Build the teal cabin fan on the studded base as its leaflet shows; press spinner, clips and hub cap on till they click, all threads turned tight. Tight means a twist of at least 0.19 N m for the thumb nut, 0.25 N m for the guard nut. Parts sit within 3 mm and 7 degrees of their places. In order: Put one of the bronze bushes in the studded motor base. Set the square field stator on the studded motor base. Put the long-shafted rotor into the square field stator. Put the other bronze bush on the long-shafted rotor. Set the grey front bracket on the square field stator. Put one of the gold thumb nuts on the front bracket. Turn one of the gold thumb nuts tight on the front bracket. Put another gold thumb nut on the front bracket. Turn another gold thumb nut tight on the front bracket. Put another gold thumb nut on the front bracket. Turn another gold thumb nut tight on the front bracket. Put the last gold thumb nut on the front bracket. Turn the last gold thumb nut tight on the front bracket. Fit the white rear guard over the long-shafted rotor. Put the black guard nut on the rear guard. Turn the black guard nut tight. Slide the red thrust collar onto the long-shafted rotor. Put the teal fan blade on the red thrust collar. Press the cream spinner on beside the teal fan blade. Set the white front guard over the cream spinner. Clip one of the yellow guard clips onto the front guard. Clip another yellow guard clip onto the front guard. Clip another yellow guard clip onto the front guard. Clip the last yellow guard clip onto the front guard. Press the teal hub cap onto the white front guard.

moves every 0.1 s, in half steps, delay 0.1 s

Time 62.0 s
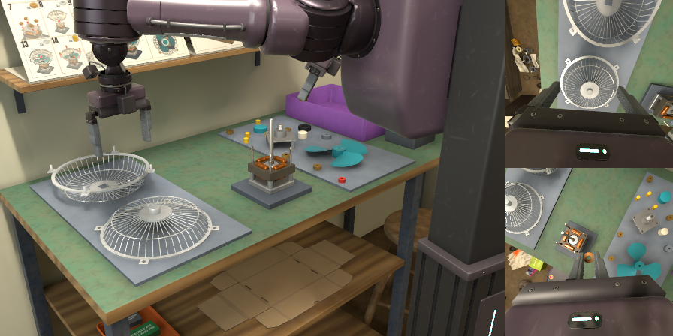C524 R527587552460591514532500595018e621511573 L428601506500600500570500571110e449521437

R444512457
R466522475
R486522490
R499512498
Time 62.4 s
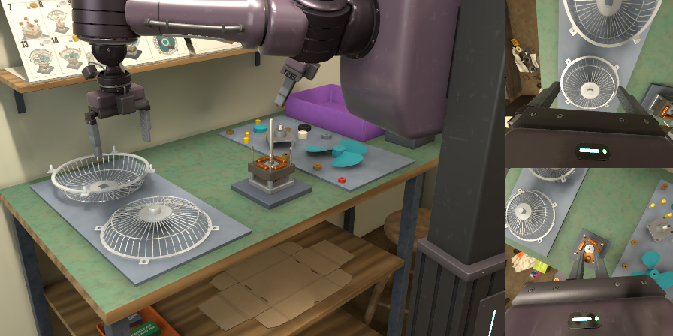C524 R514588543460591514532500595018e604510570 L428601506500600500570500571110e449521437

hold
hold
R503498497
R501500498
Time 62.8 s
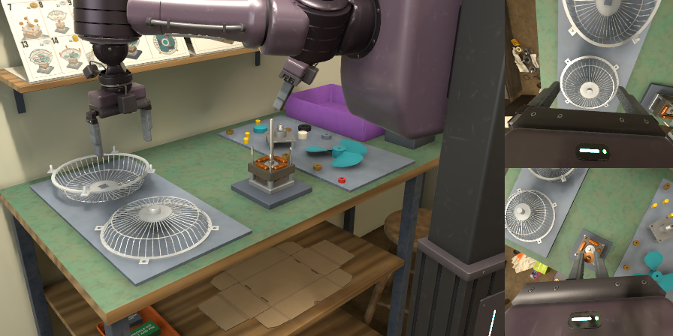C524 R513590543460590514532500595018e604511570 L428601506500600500570500571110e449521437

R493504502
R486510506
R485510508
R488510505
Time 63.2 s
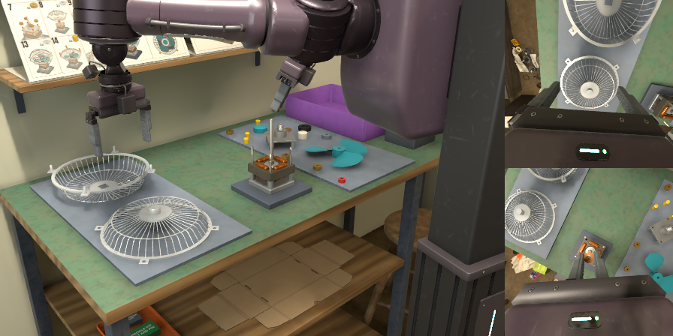C524 R511591543460591514532500595018e602512570 L428601506500600500570500571110e449521437

R493508502
R500506500
R504506499
R504506499
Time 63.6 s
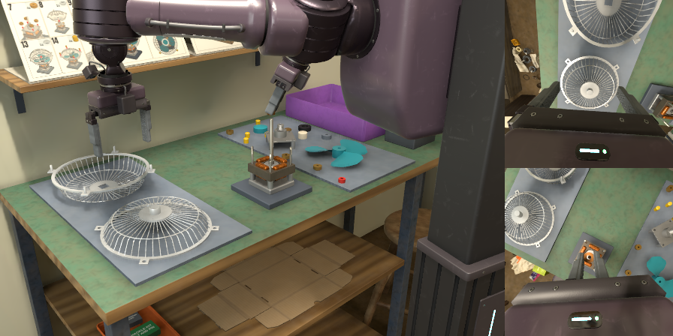C524 R509593544460591514532500595018e600513569 L428601506500600500570500571110e449521437

R502508499
R502512499
R502512499
R502510499
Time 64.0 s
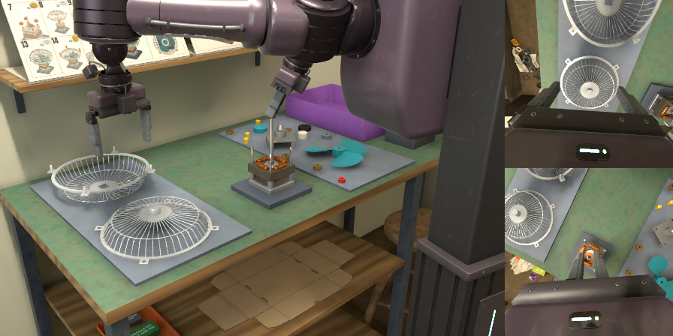C524 R509596544460590514532500595018e600514569 L428601506500600500570500571110e449521437

hold
R504500499
hold
hold
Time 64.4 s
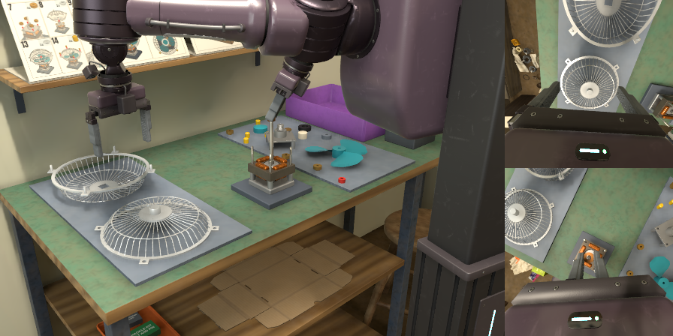C524 R509597544460590514532500595018e600515570 L428601506500600500570500571110e449521437

R502510499
R502524499
R502542499
R502556499
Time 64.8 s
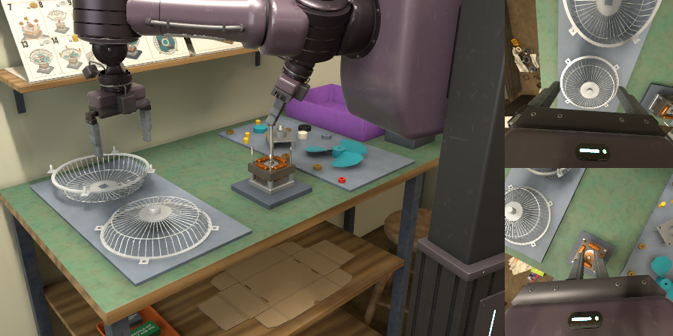C524 R509601544460590514532500595018e599517570 L428601506500600500570500571110e449521437

R504564499
R504566499
R502562499e488532499
R502552499
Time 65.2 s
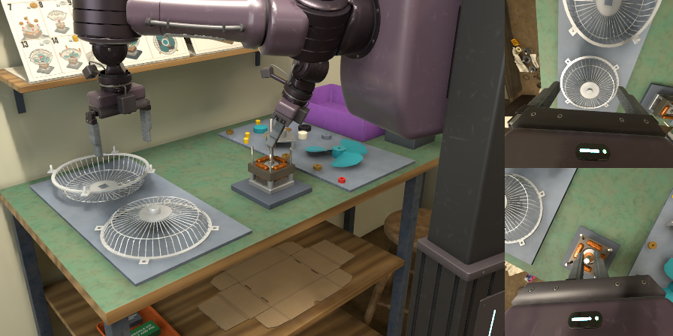C524 R509616544460591513532500595018e598525570 L428601506500600500570500571110e449521437

R502536499
R502522499
R502508499
hold
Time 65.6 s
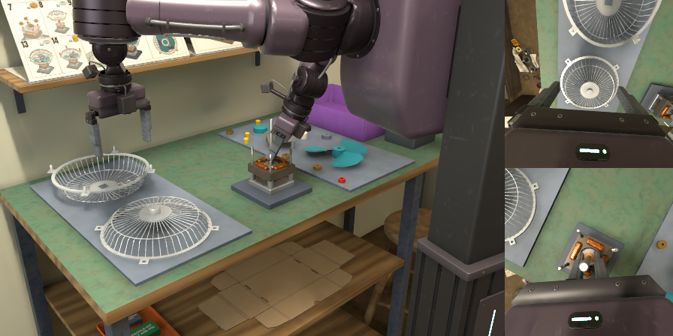C524 R509623544460590514532500595018e596529569 L428601506500600500570500571110e449521437

hold
R504498499500500500510
hold
hold
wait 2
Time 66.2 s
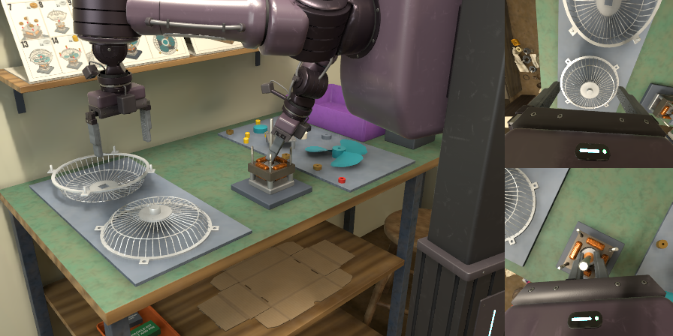C524 R509623544460590513532500595018e597529570 L428601506500600500570500571110e449521437

hold
R505492497
R509482496
R520462495500500500524
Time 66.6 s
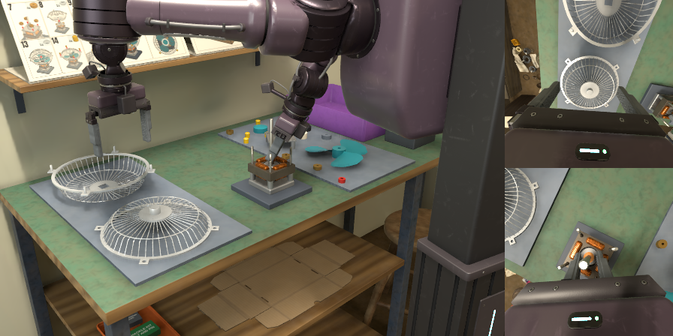C524 R509623544460590514532500595028e597529570 L428601506500600500570500571110e449521437

R533438493
R548430506
R568442530
R579462552499500498500
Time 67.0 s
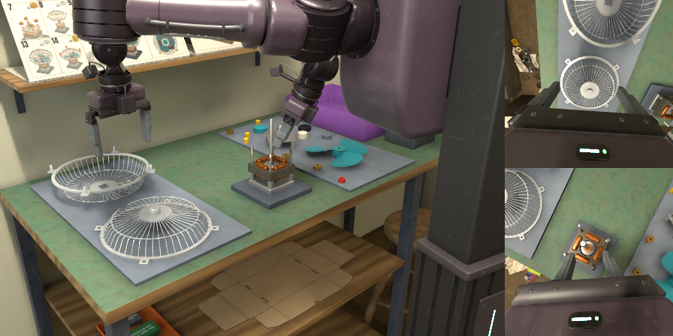C524 R516611544460590514532500595052e604522572 L428601506500600500570500571110e449521437

R580480567497500495500e595480509
R580494575497506495500e593486502
R578502577497514495500
R576504576497522495500
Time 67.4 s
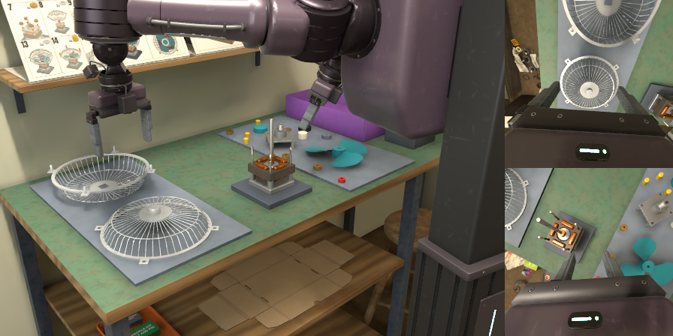C524 R533606558462592513534500594052e626518574 L428601507500600500570500571110e449521437

R577504579499530496500
R579506579499534496500
R579508579497536495500e550500487
R574508576497536495500
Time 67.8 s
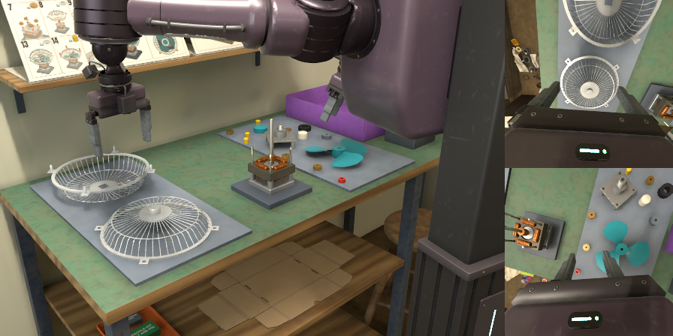C524 R550607576469593519553500585052e643519572 L428601506500600500570500571110e449521437

R569506570497532495500
R557504556499524498500
R537502536501516498500
R522500519501508498500
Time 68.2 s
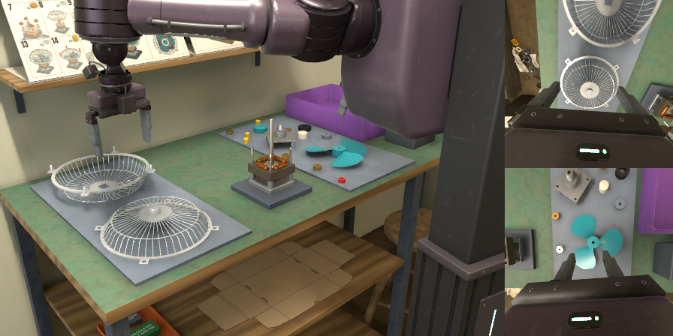C524 R565609591476594523571501570052e652519568 L428601506500600500570500571110e449521437

hold
hold
hold
hold
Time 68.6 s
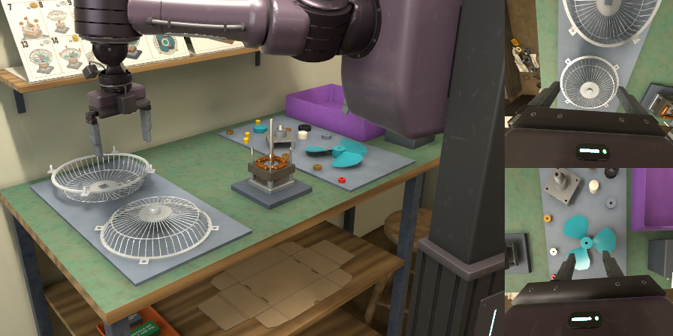C524 R567609594478594524574500568052e653520568 L428601506500600500570500571110e449521437

B500500503
B500500514
B500500529
B500500543
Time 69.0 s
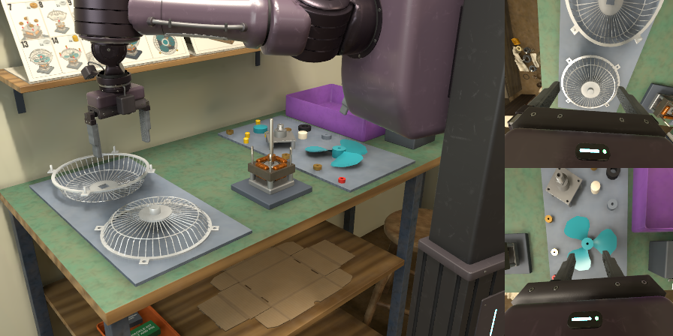C524 R565609593477594524572500569052e651520569 L428601504500600500569500573110e449521435

B500500554
R501498498 B500500562
B500500568
B500500570
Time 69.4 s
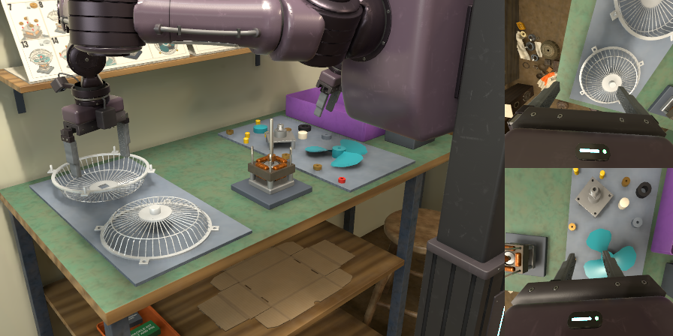C524 R544609589474594520560500580052e632520579 L422601479500600500556500583110e455521414

B500500568
B500500563
B500500555
B500500545
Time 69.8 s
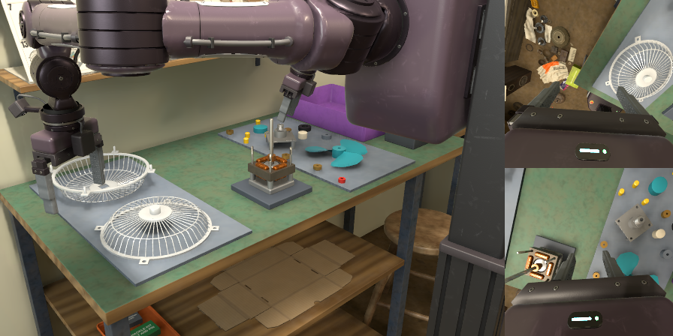C524 R517609578470594514542500591052e606520587 L421601445500600500538500593110e467521388

B500500532
B500500516
hold
hold
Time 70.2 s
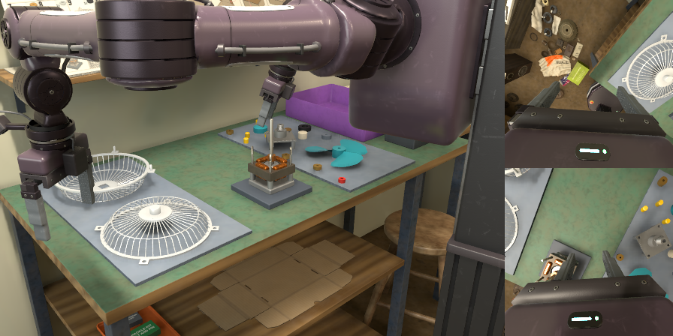C524 R505609571469595511533500594052e593520589 L424601428500600501528499596110e475521377

hold
hold
hold
R506500508
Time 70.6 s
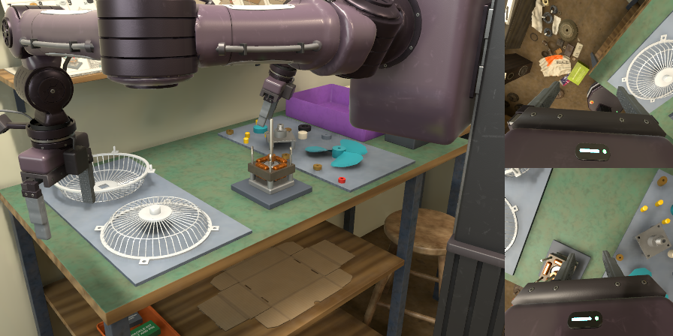C524 R505609572469594511533500594052e593520589 L424601429500600500528500596110e475521377

R512502524
R518506545500506500500
R526508562498512499500
R532510576499518498500
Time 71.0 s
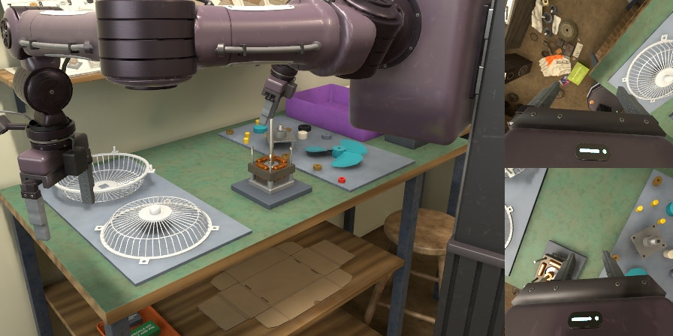C524 R507610577469594512535500594052e596520589 L424601429500600500528500596110e475521377

R535512587499522496500
R536512592499524496500
R536512590499526498500e513500500 L502498501
R534514589499526498500
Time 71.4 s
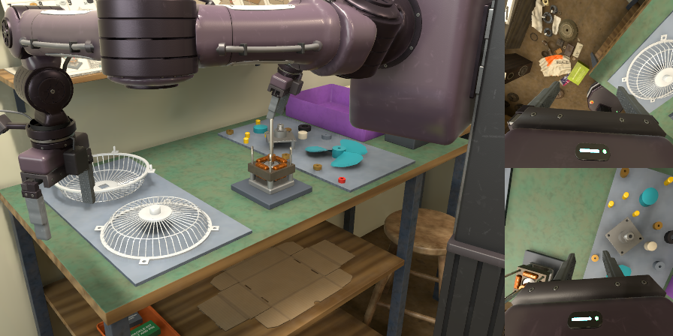C524 R514612595474595515549500587052e603522590 L424601429500600500528500596110e475521377

R531518588499524498500
R524530574497516497500
R517536557499508498500
R507532533501502498500
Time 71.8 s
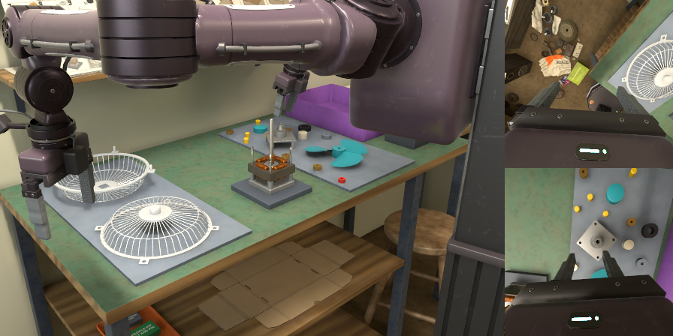C524 R521617614479596517563500577052e604523590 L424601429500600500528500596110e475521377

R500522513
R501510502
hold
hold
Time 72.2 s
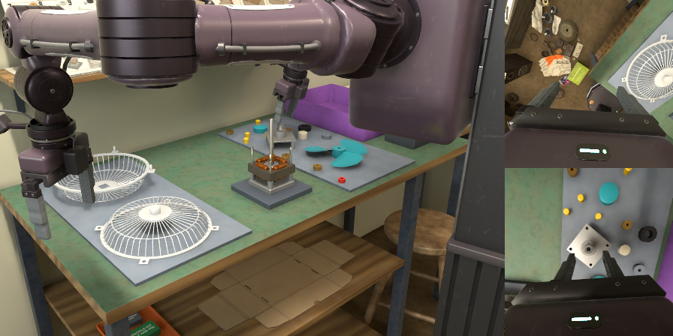C524 R521623619480597517564500577052e601525590 L424601429500600500528500596110e475521377

hold
R499506502
R497516503
R494530505
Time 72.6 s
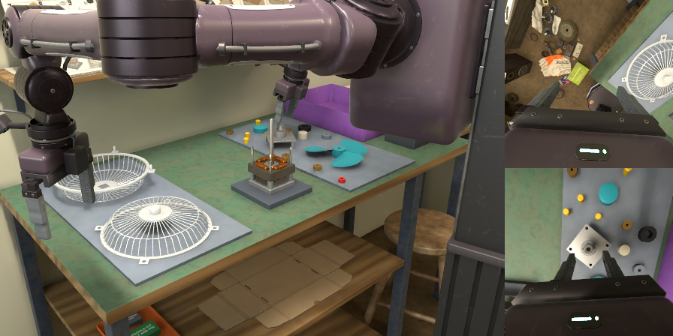C524 R521623619480597517564500577052e601526590 L424601429500600500528500596110e475521377

R494540507
R494538505
R494530505
R497522503
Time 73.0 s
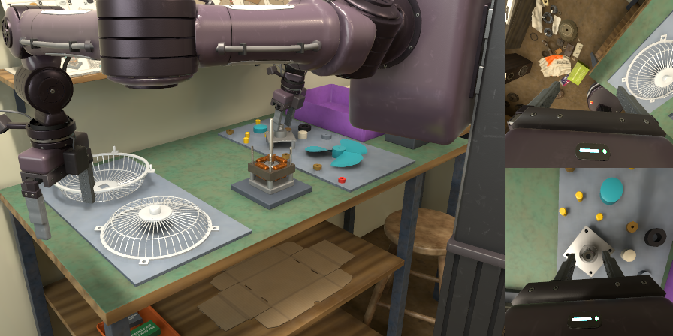C524 R519631621480597517564500577052e597529590 L424601429500600500528500596110e475521377

R499514502
R502508501
hold
hold
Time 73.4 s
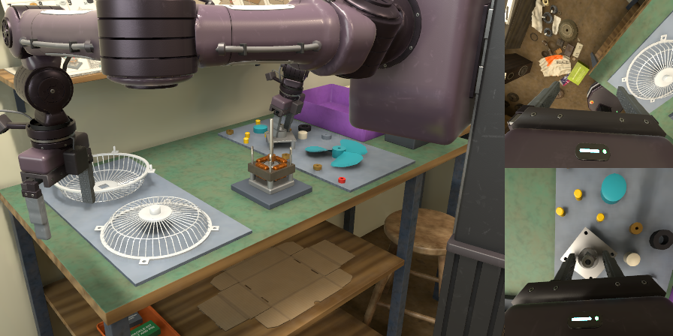C524 R518635621480597517564500577052e595531590 L424601429500600500528500596110e475521377

R502498499500500500460
R502498499500500500460
R500498500500500500460
hold
R502498499500500500460
R502498499500500500490
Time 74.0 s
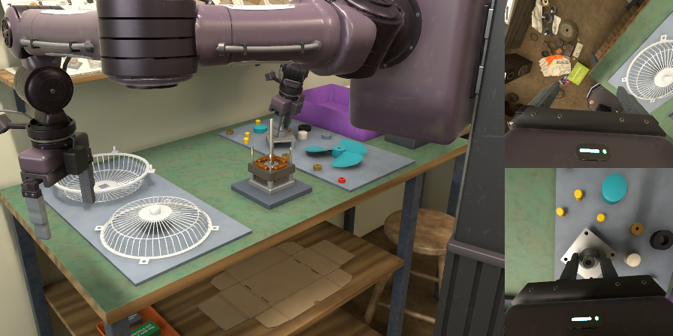C524 R518635621480597517564500577037e594531590 L424601429500600500528500596110e475521377

R502498499500500500490
R502498499500500500490
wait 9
R502486499
R502470494
R501450482499494502500
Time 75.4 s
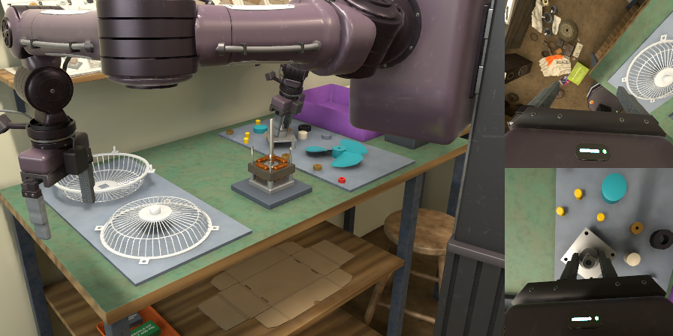C524 R518635621480597517564500577037e595530590 L424601429500600500528500596110e475521377

R504434466500486500500e521468500
R502424449500478500500e525464499
R501422438500472500500
R501422432498472499500
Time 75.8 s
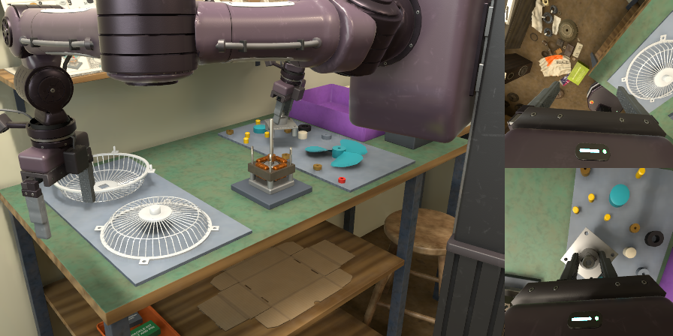C524 R518621614478596515556500583037e601524590 L424601429500600500528500596110e475520377

R500420429498470499500
R502422428500470500500
R502422428500470500500
R503426426498470499500
